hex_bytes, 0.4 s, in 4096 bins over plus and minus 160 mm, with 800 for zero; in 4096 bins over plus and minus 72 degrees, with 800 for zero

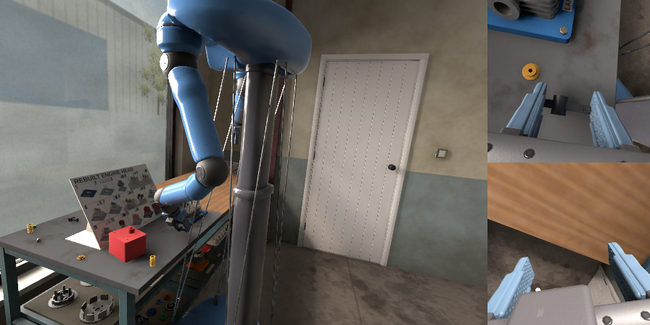R -61 151 1816, -1 100 7, -31 -7 95, 94. L -244 487 985, 19 80 57, 95 0 -31, 53. Base. Camera 527, 1 17 99, 100 -8 0

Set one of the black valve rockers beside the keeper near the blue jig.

8007F98048008008000007F382181E80180480589E800800800
